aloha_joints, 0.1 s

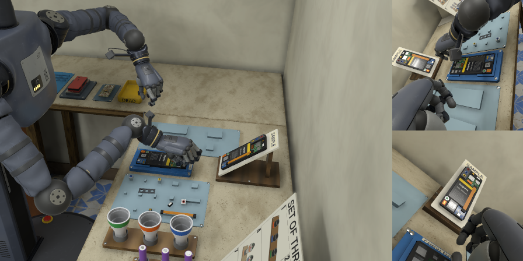R joints 34 15 -57 101 -15 -75 61, 588 -17 828, 41 0 -91, 91 0 41, 3, tips 17 34 106, 18 61 108, 7 43 74, -10 40 66, -21 39 60. L joints 60 72 -65 135 73 -58 15, 403 187 922, 0 0 -100, -67 74 0, 23, tips 16 -20 107, 17 -73 108, 6 -43 74, -10 -40 66, -22 -39 59. Torso joints 650. Base. Camera 714 -1049 1644, -9 83 -55, 99 13 3
[1.052, 1.264, -1.133, 2.359, 1.266, -1.007, 0.257, 0.24, 0.016, -0.020, 0.107, 0.017, -0.073, 0.108, 0.006, -0.043, 0.074, -0.010, -0.040, 0.066, -0.022, -0.039, 0.059, 0.598, 0.253, -0.994, 1.767, -0.268, -1.312, 1.062, 0.03, 0.017, 0.034, 0.106, 0.018, 0.061, 0.108, 0.007, 0.043, 0.074, -0.010, 0.040, 0.066, -0.021, 0.039, 0.060, 0.650, 0.000, 0.000, 0.000]

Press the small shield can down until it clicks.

[1.053, 1.259, -1.134, 2.353, 1.269, -1.009, 0.254, 0.24, 0.016, -0.021, 0.107, 0.017, -0.073, 0.107, 0.006, -0.043, 0.074, -0.010, -0.040, 0.066, -0.021, -0.039, 0.059, 0.588, 0.254, -0.999, 1.744, -0.279, -1.289, 1.074, 0.04, 0.018, 0.033, 0.106, 0.019, 0.060, 0.108, 0.007, 0.043, 0.074, -0.010, 0.040, 0.066, -0.022, 0.039, 0.059, 0.650, 0.000, 0.000, 0.000]
